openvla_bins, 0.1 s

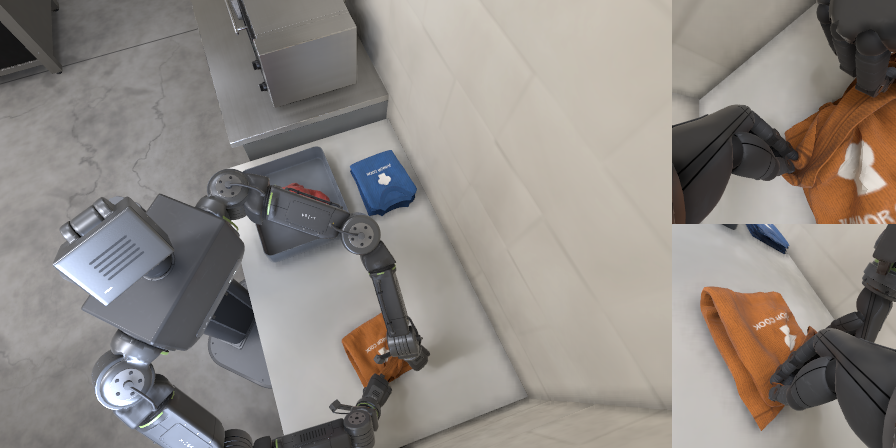R 105 460 1068, 4 32 95, 54 -80 25, 2, tips 12 31 105, 18 44 106, 3 48 106, -11 43 102, -24 44 92. L 209 380 1092, -7 6 100, -67 -74 0, 0, tips 9 -37 104, 18 -44 106, 3 -49 105, -11 -43 103, -24 -44 92. Base. Camera 1208, -5 -40 -92

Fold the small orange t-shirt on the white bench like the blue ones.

129 129 127 124 130 130 77 128 126 128 128 131 128 127 130 128 128 130 127 128 128 128 130 131 128 124 129 128 75 129 131 128 128 128 128 128 127 129 128 130 127 128 128 128 128 128 128
